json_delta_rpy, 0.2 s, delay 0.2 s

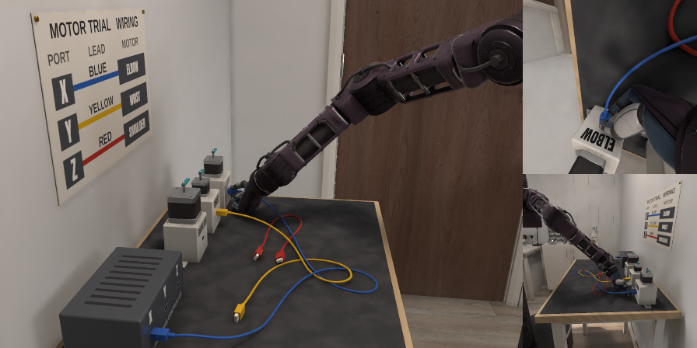R 240 -736 40, 24 -97 -5, -6 4 -100, 0, tips 15 32 103, 13 50 105, 6 37 53, -8 35 49, -17 32 45. Base. Camera 794 264 497, -51 -79 -34, -84 54 1

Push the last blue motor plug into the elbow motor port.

{"arm": {"position": {"x": -3.7, "y": 3.3, "z": -3.5}, "rotation": {"roll": 0.8, "pitch": -2.3, "yaw": -0.1}, "grip": 0.01}, "base": {"forward": 0.2, "left": -0.2, "turn_left": 0.1}}
